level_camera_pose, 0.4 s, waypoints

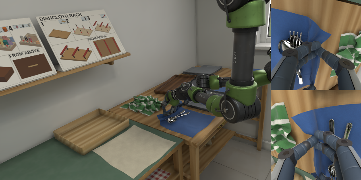R 207 576 1210, -32 89 34, 62 46 -63, 0, tips 0 -5 145, 12 6 148, -12 1 146. L 110 578 1116, -33 89 33, -62 -46 64, 0, tips 0 6 145, 12 1 146, -12 -5 147. Base. Camera 635, -4 35 94, 99 12 0
R552644552468589534562546437000t500500500i500500500m500500500 L527644529467589533438454564000t500500500i500500500m500500500 B500500500

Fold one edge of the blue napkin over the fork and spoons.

R555645549457578545554563444000t500516492i500486493m500489494 L531645526456578545446437556000t500484492i500510495m500515493
